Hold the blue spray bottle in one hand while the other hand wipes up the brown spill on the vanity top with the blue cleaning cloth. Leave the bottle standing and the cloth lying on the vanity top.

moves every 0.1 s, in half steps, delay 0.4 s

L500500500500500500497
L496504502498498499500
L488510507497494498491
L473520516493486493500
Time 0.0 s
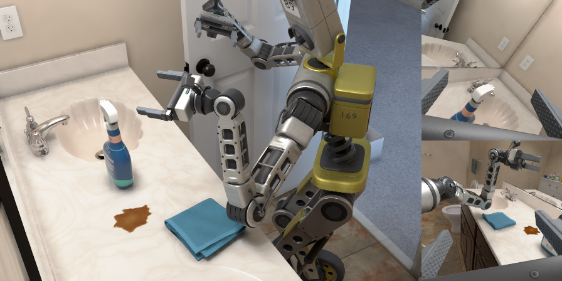C536 R500687648505507400407465493110e544736713 L456669542410507542538468587110e515736505

L458530523488478489491
L454538529484474487500
L455538535486474486500
L462538532487474487490
L471534526491478489500e491436492
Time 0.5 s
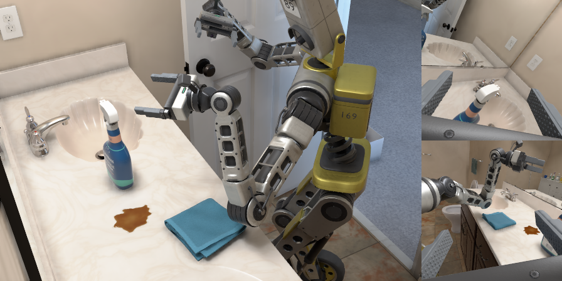C536 R500687648505507400407465493110e544736713 L450673545406513533528471592091e516732502

L477530523492480487500e461474519
L478530526492480487491e438494545
L476538537489478483500
L478544543489474481492
L483546547490472479500e430492573
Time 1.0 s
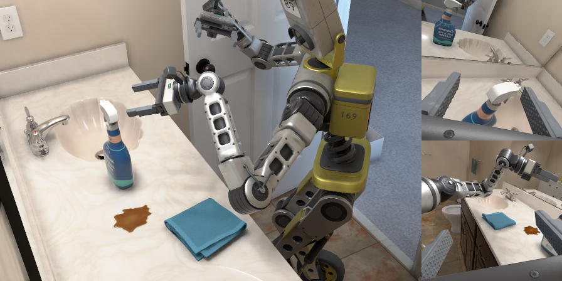C536 R500687648505507400407465493110e544736713 L440684554404528507501480598072e514717499

L492544545493472478500e446474560
L498538535493476481500e461474548
L502534533496480485500e472472539
Re501500498 L503532531497482483500e484444521
Re501502498 L507532529497482483500e493414510
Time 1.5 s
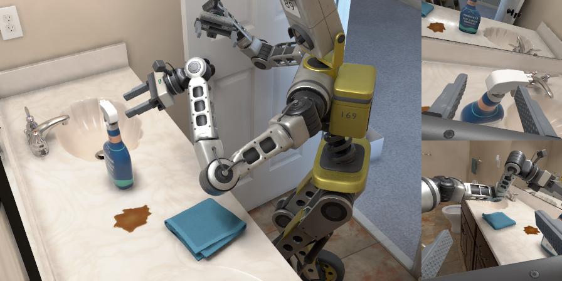C536 R500687648505507400407465493110e544737713 L436694564411543484477489597064e495715517

L511534527499480483500e498404513
L512532522500482486500e499428516
L509524518501486488500e497448522
L505516511500492493500e498472513
L502506504
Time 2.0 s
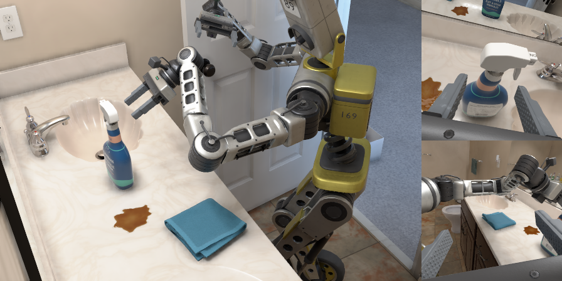C536 R500687648505507400407465493110e544737713 L437703572423554467459497591064e491698524

hold
hold
L498500499
L492506494e504496493
L481516489e508488491
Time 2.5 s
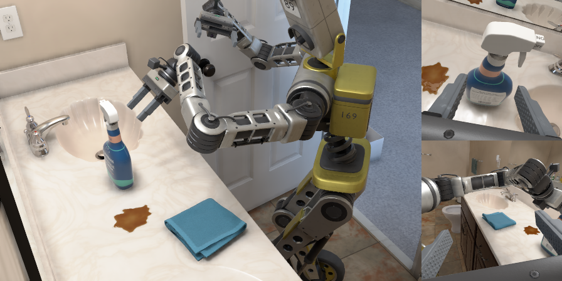C536 R500687648505507400407465493110e544737713 L439706574429558461452500588064e491691527

L465530481e511490483
L448542473501498498500e507500486
L441550466e503514488
L440552467500498500495
L450544471
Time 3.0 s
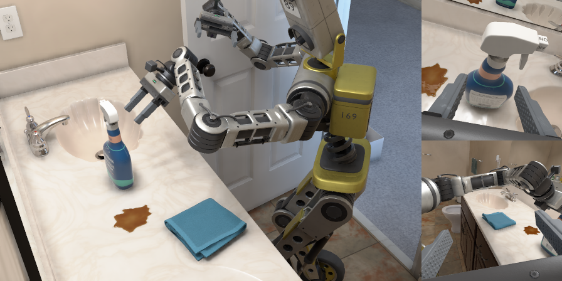C536 R500687649505507400407465493110e544737713 L435709572429558461452500588064e492690525

L461532479
L476520486
L487512491
L495506497500500500500
L498502499
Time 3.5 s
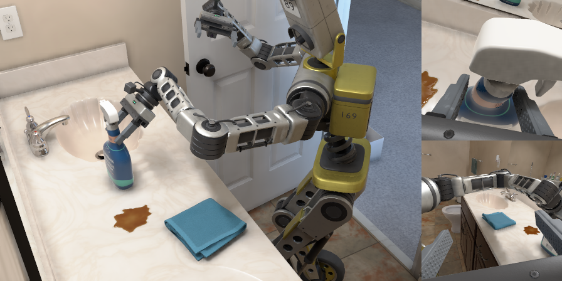C536 R500687648505507400407465493110e544737713 L421721564430559460451500587059e492694522

hold
L500500500500500500492
hold
hold
L500500500500500500492
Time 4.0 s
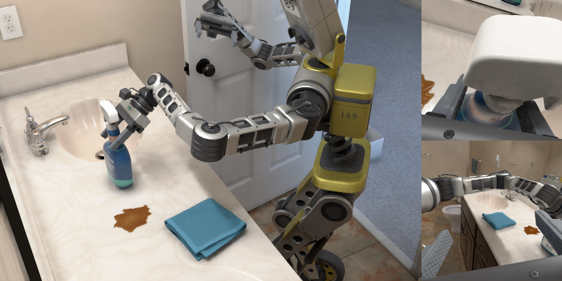C536 R500687649505507400407465493110e544737713 L419723563430559460451500587059e492695522

hold
L500500500500500500492
hold
hold
hold
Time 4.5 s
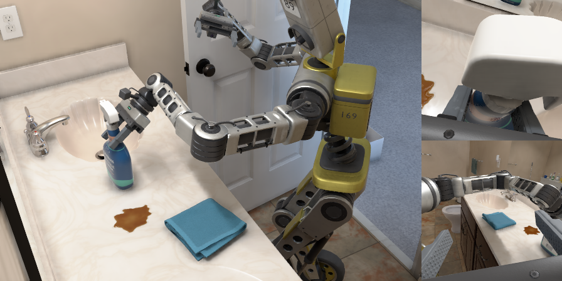C536 R500687649505507400407465493110e544737713 L419723563430559460451500587045e492695522

hold
R496504495501504498500 L502488501
R489508488505508496496 L503474502
R481514478509514494500 L506450509502504501500
R475520469510520492496 L512434515501510503500
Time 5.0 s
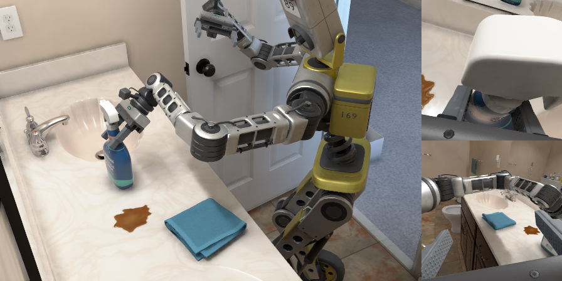C536 R500687648505507400407465493110e544737713 L419723563430559460451501587045e492695522

R471524464512522489500 L521440526501520503500
R468526462513524487497 L528458533501530503500
R468526462513526487500 L530470537502536501500
R468526462511526488496 L529472539502538501500
R467526463511526488500 L531476540502538501500
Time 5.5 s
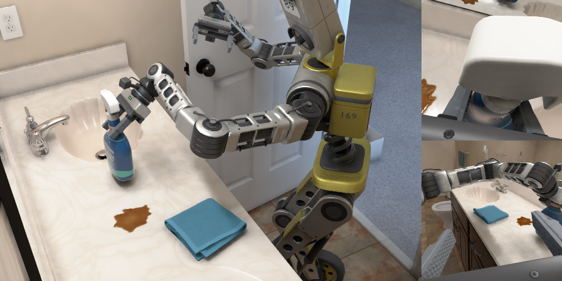C536 R494691642492515401404471504102e545736713 L421713566427559466458501591044e493691522

R467526463512526486497 L533480541502538501500e519498474
R470524463510526485500 L534482539500538500500e520494477
R470526463510526485500 L534482539499538502500
R468526464509526487500 L534486539499538502500
R470524466507526486500 L533486537502536501500
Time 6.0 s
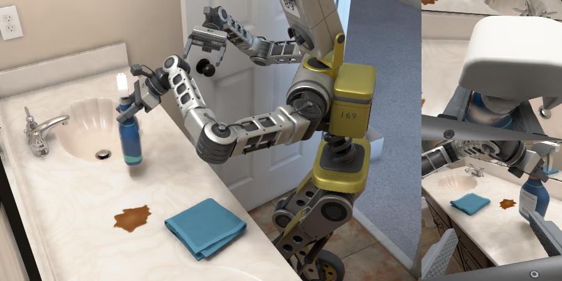C536 R485698632472528408405482524092e543732714 L429707577420559493491500600044e498691515

R477520470506522487500e475506466 L529490532502530501500
R483514474506516492500e470540437 L522492524500522500500
R484510473507512497500e463580379 L519494522500520500500
R483514479504516493500e468592339 L520494521502520501500
R477520480503522485500e481564355 L528494526502528501500
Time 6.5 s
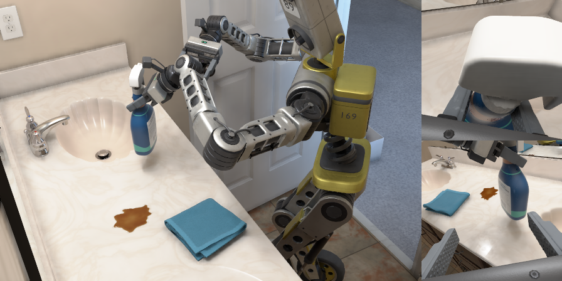C536 R477704622456539419411492544092e537729709 L437704586421559519524500597044e502692510

R474524478504524483500e489534380 L534494535500534500500
R480518479505520489500e494516412 L537496539500536500500
R490510486503512492500e498508446 L534498532500532500500
R496504495501506498500e501502477 L526496522500524500500
R500502500 L516498516500516500500
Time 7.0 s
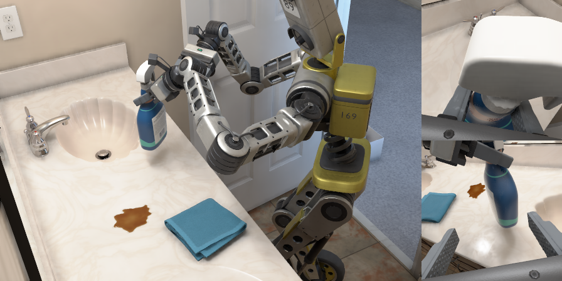C536 R471709616448547428419498558092e530745675 L444704594428559538547500589044e504693508

L507498507
hold
hold
L503494499
L503494499501500498500
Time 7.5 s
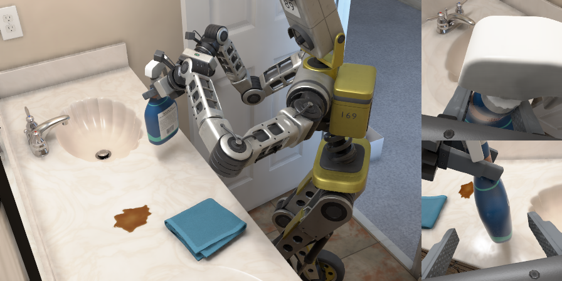C536 R469710614445549432422500563092e530747668 L449704599437559551563500578044e505694506

hold
L503494499
hold
hold
R499500497
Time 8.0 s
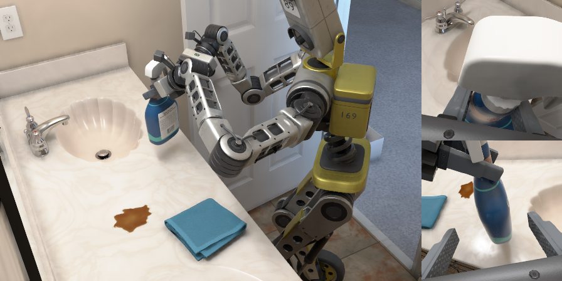C536 R469710614445549432422500563092e530747668 L449704599437559551563500578044e505694506

R494504491
R487512484
R474524471500498500500
R464534457500496500500
R460540449
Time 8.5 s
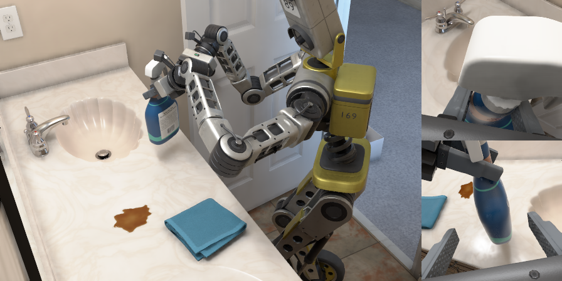C536 R469711614445549432422500563092e530747668 L449704599437559551563500578044e505694506

R458540448500498500493
R467532456
R475524466500500500492
R486514478
R492508487
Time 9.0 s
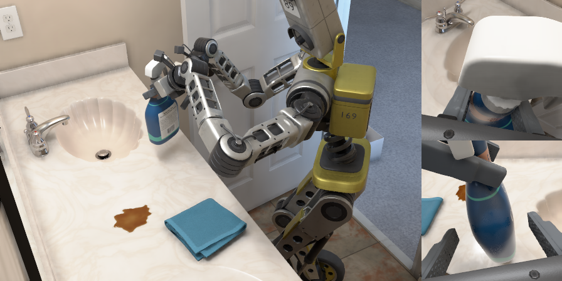C536 R459720602447549431421500561092e530747662 L449704599437559551563500578044e505694506

hold
hold
hold
R500500500500500500492
hold
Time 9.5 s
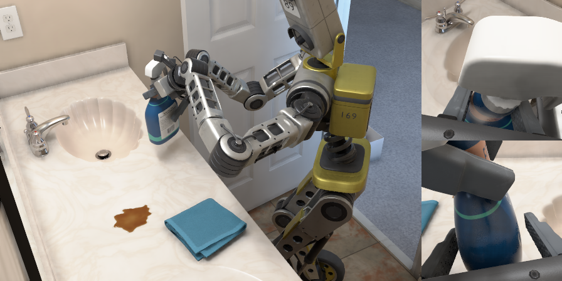C536 R455724597447549431421500561084e530747659 L449704599437559551563500578044e505694506

hold
R502498501500500500492
hold
R502498501499500502492
hold
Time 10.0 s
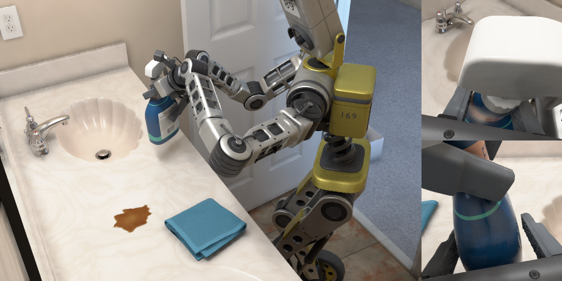C536 R455724597447549431421500561076e530747659 L449704599437559551563500578044e505694506

R500500500500500500492
hold
hold
hold
hold
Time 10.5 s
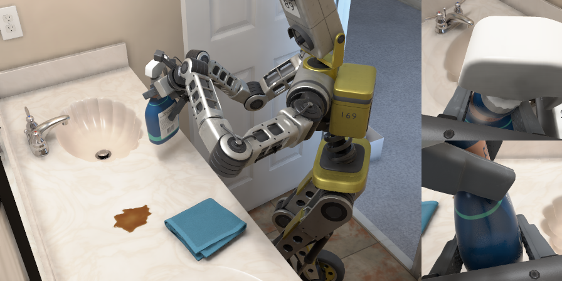C536 R455724597447549431421500561062e530747659 L449704599437559551563500578044e505694506

L503500499500500500520
hold
L503498499
hold
hold
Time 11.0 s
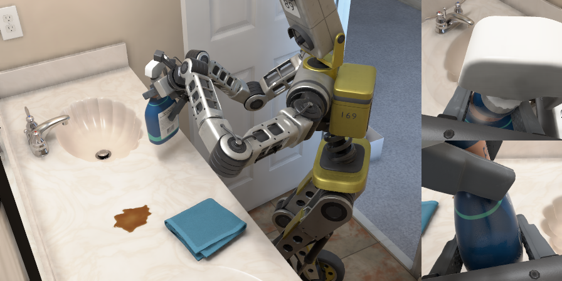C536 R455724597447549431421500561062e530747659 L449704599437559551563500578044e505694506

hold
hold
hold
L507500497
L517498489
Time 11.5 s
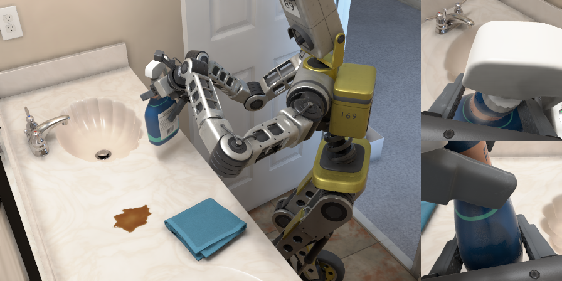C536 R455724597447550431421501561062e530747659 L449704599437559551563500578064e505694506

L531494475
L551490460
L559492443
L556500431498498499500
L543514418498494496506
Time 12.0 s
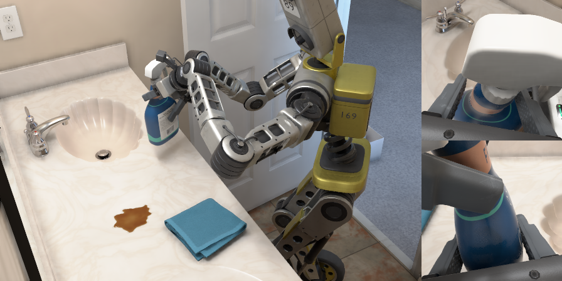C536 R455724597447550431421501561062e530747659 L453703597437559551563500578064e508695504

L526528407496490495500
L516536400496490495503
L512536400496490495500
L513536401496490495504e588544480
L517538403496490495500
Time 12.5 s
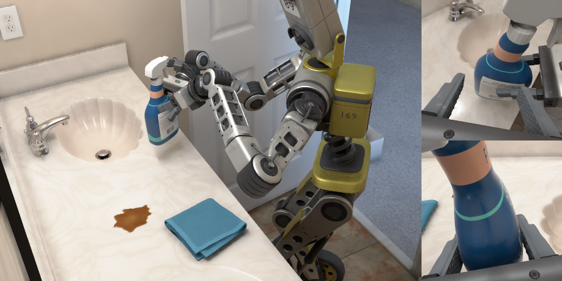C536 R455724597447550431421500561062e530747659 L465705577436560547559500581070e526702491

L523542405498490496503
L531544407496490495500
L536546411496490495500e590540509
L541548414496490495500
L544552419499490494500
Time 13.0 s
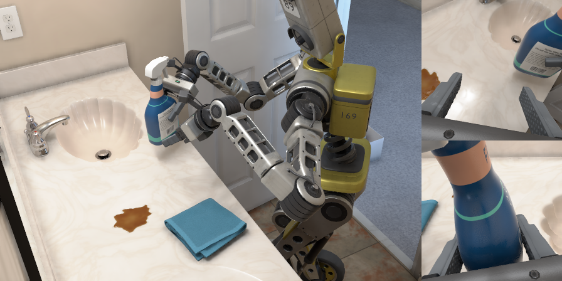C536 R455724597447550431421500561062e530747659 L469716550434564540552500586080e552714485

L549554422499490494500
L550552425496490495503e583534534
L548550428496490495500e572530536
L540542440499490494500e555524532
L528530458498492496500
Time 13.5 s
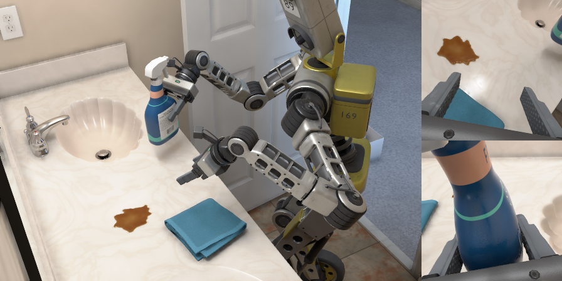C536 R455724597447550431421500561062e530747659 L480729528434568532544500590080e577724490

L514516478
L506506492
hold
hold
L498512499
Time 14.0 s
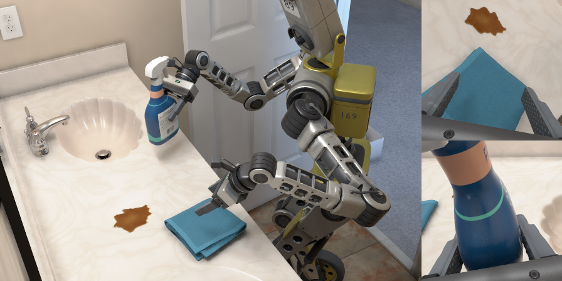C536 R455724597447550431421500561062e530747659 L488739514434571526537500593083e590729497

L496528499
L494552498
L494566498e516496508
L496564499e518478502
L498552499e511470498
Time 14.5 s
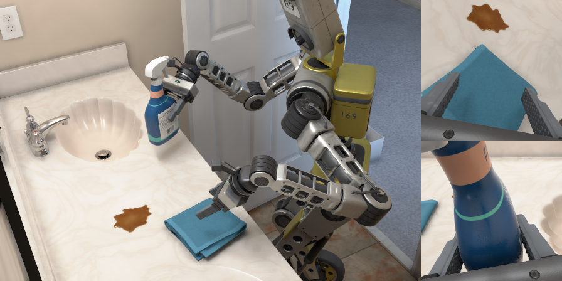C536 R455724597447550431421500561062e530747659 L488742514434571526537500593083e591730498

L501534498e508478498
L503520499
L503508499500500500497
hold
L500502500
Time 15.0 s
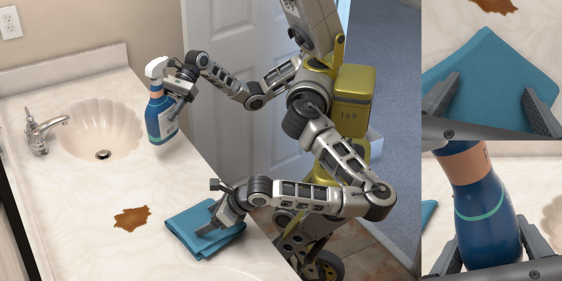C536 R455724597447550431421500561062e530747659 L487757514434571526537500593083e595726499

L500502500501500498492
Le501488496
hold
hold
hold
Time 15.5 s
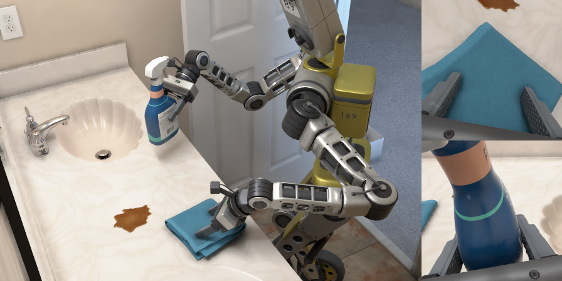C536 R455724597447550431421500561062e530747659 L487757514434571527537500593072e595725499

L500502500500500500490e499490497
L500502500500500500490e501482496
L502502501500500500496e502484497
hold
hold
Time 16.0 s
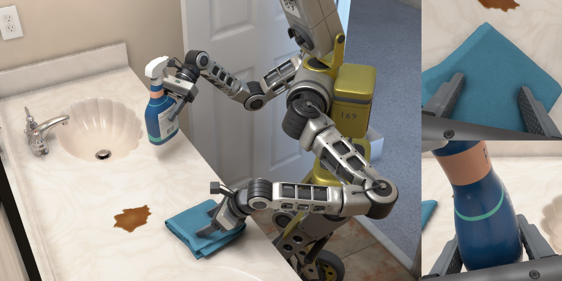C536 R455724597447550431421500561062e530747659 L487758514434570527537500593063e595723498

hold
hold
hold
hold
hold
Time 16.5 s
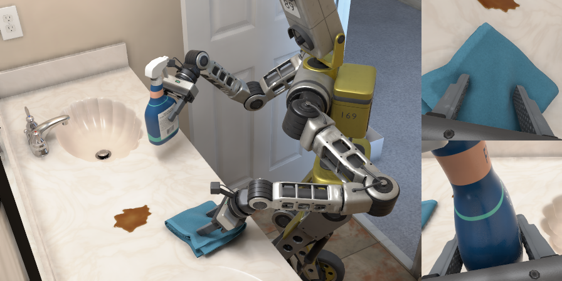C536 R455724597447550431421500561062e530747659 L487758514434570526537500593059e595721498

hold
hold
hold
hold
hold
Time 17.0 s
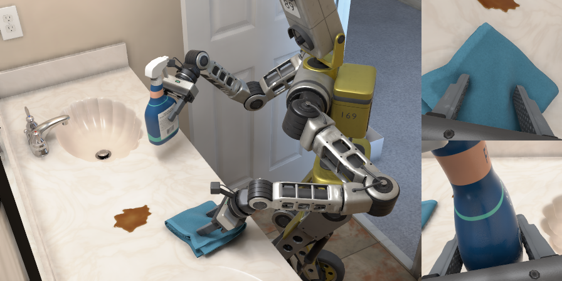C536 R455724597447550431421500561062e530747659 L487758514434570526537500593059e595721498

hold
hold
hold
hold
hold
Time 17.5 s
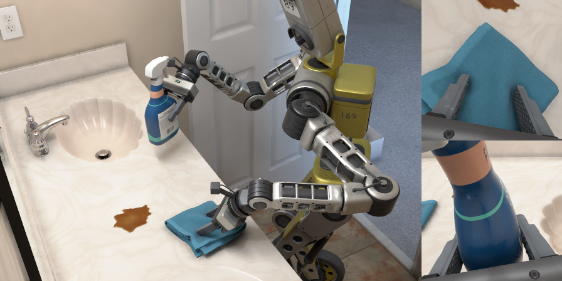C536 R455724597447550431421500561062e530747659 L487758514434570526537500593059e595721498

hold
hold
hold
hold
hold
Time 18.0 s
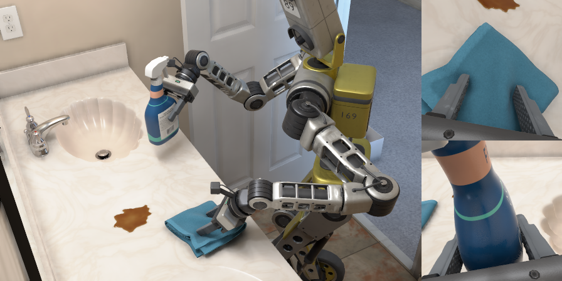C536 R455724597447550431421500561062e530747659 L487758514434570526537500593059e595721498

hold
hold
hold
hold
hold
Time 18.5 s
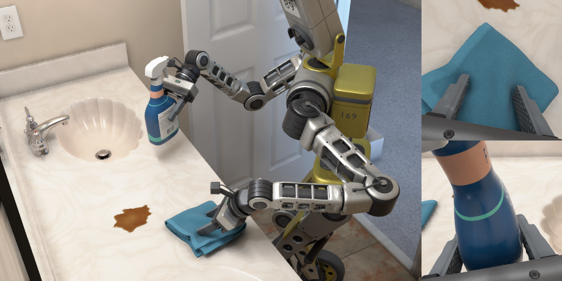C536 R455724597447550431421500561062e530747659 L487758514434570526537500593059e595721498

hold
hold
hold
hold
hold
